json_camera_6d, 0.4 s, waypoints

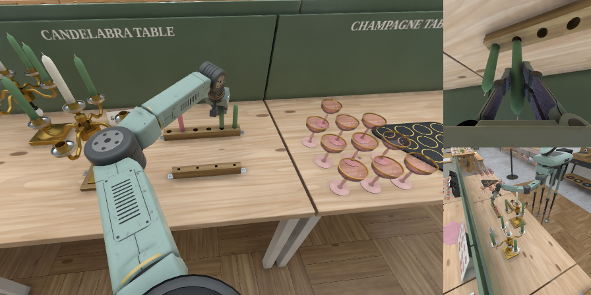R -1 -161 859, 12 24 96, -97 -16 17, 20. Base. Camera 1353, 0 -71 -70
{"arm": {"position": [-0.001, -0.161, 0.859], "rotation": [-0.190, 0.958, -0.215, -0.974, -0.156, 0.165], "gripper": 0.020}, "base": [0.000, 0.000, 0.000]}

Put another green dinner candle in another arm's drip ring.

{"arm": {"position": [-0.080, -0.204, 0.739], "rotation": [-0.124, 0.966, -0.228, -0.989, -0.102, 0.108], "gripper": 0.000}, "base": [0.000, 0.000, 0.000]}
